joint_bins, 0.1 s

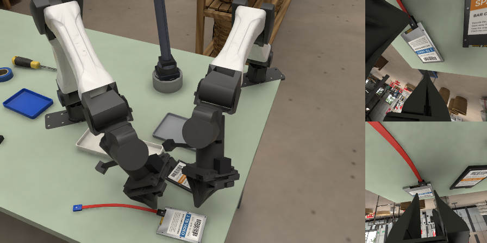R joints 13 15 111 24 67 -34, 450 -162 842, 37 48 -79, -80 60 0, 32. L joints 42 45 60 39 104 52, 499 -81 864, 58 -20 -79, -15 93 -34, 0. Camera 864 -235 1488, -68 23 -69, 32 95 0

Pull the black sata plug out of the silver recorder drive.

128 128 128 128 128 127 108 128 128 128 128 128 128 0
